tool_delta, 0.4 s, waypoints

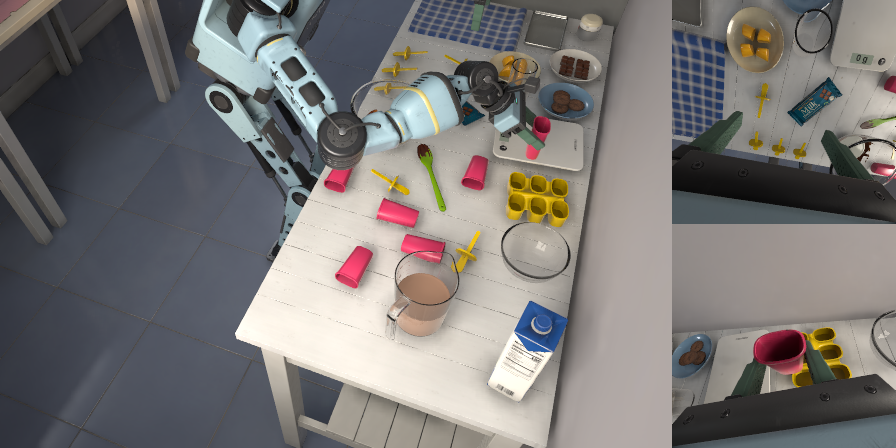R 438 893 930, 76 64 -13, -18 1 -98, 50. L 359 831 1306, 0 100 0, -36 0 -93, 110. Base. Camera 1057, -1 79 61, 100 1 0

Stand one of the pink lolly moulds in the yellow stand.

R514527594501501500496 L500500500 B500500500
